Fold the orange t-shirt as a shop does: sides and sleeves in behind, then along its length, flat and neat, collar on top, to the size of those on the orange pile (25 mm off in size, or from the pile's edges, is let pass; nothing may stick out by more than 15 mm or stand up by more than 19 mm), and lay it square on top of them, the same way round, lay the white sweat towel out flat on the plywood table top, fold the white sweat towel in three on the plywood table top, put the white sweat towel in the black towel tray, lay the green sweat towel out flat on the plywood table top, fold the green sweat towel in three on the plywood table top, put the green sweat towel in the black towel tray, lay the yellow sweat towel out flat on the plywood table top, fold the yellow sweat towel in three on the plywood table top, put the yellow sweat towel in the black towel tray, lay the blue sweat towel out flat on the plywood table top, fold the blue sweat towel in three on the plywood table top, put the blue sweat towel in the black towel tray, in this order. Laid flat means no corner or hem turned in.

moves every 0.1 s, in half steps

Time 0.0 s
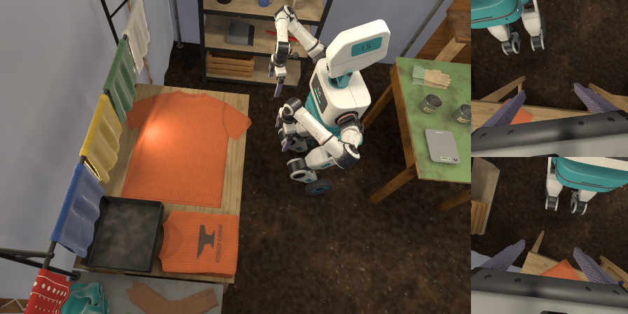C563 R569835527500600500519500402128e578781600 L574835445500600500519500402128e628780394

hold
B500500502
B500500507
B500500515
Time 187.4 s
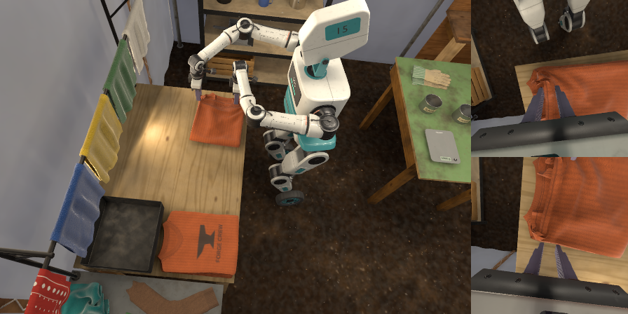C563 R467859522501600500493500400030e524777568 L519859518499600501493501400030e538789445

hold
R507504495500500500496 L500504489500500500496
R512508493500500500491 L501508480502500499491
R516512491 L501512476
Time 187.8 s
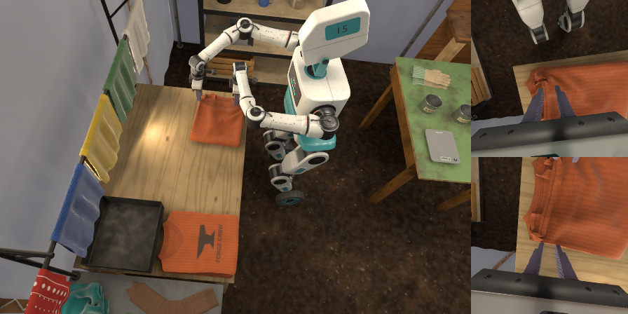C563 R468860521501600500493500400024e524777568 L519860516500600501493501400030e537790442

R516512491500500500491 L501514476502500499485
R516516491 L500516478504500499500
R514518492498500501494 L500518478504500499494
R512520493 L500520483
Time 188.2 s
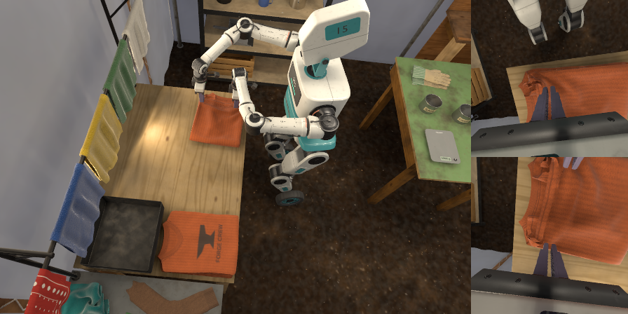C563 R471863519500600499493499400008e525778570 L519863511500600503493503400007e537792436

R511524496 L502522488502500499500
R506530498e498506494 L500528494
R502534499501500502500 L499532498502500499500
R501534502 L499530503
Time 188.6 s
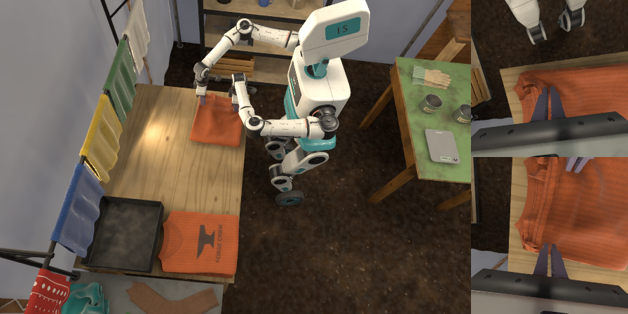C563 R473869518500600499493499400008e525780569 L519869510501600505493505400007e537795434

R502532506 L501528504500500500497
R502518514 L502516516
R503506525500500500497 L502506527
R505500535 L502500538500500500509
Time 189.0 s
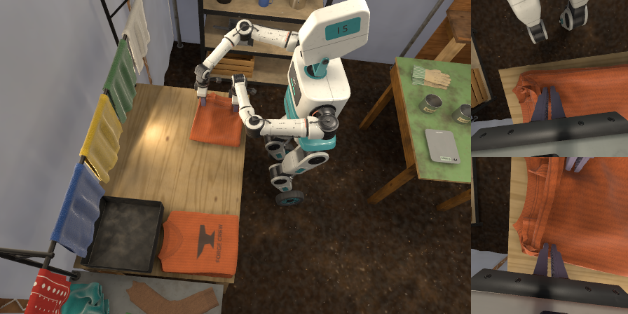C563 R473874521499600499493499400008e525782571 L520873513501600504493505400004e538797437

R504498537 L502498542
R502494538 L503494540
R503492535500500500508 L502492538503500501500
R504494537 L502492542507500501500
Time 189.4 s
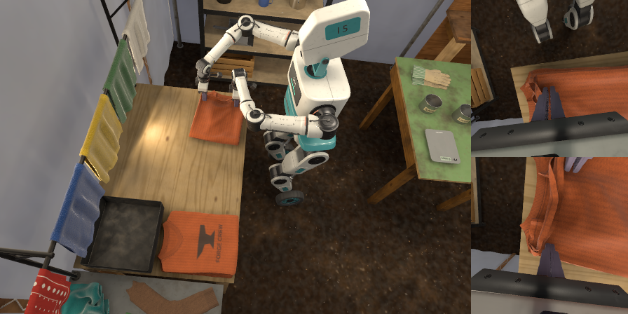C563 R474872529499600499493499400000e527781578 L520872521501600505493505400006e539797446

R505498539 L503496544509500501500
R503500535 L502500538511500500500
R502498527 L502500527513500499500
R500494515 L502496514
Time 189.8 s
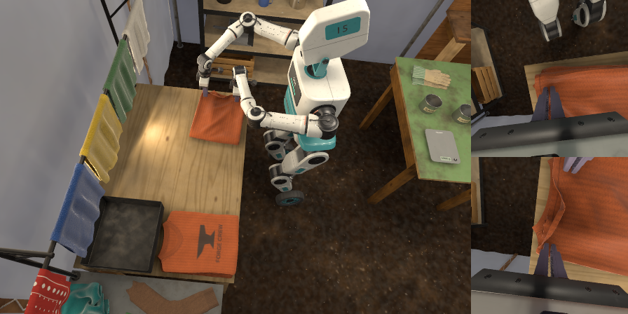C563 R475872537499600499493499400006e530780584 L521871530501599512493513401006e540798449

R498490505502500499503 L500490504502500499503
R496482500 L499482503
R492476497 L500478500
R490472497 L501474497
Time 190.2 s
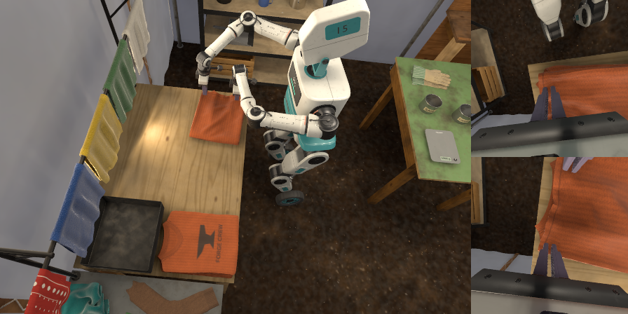C563 R474868537499600500493500400008e530779583 L521868530501599513493513401008e539796449

R490470497 L501472497
R490470497 L499474498
R490474497500500500505 L499476498
R493484499 L499486498
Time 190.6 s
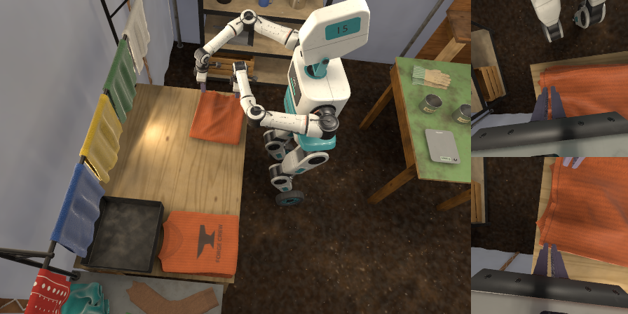C563 R472862537499600500493500400008e529777582 L521862530501599513493513401008e539793448

hold
L500500500
R502502499500500500497
hold
